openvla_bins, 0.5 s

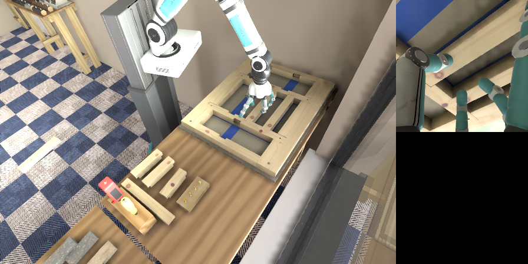R 297 -126 1109, 16 64 75, 77 40 -51, 52, tips 0 -34 146, 107 -35 135, 20 28 147, -20 27 146, -108 -35 133. Base. Camera 900, -11 -63 -77

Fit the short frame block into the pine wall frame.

74 187 81 99 148 113 85 128 128 128 128 128 128 128 128 128 128 128 128 127 128 127 128 128 128
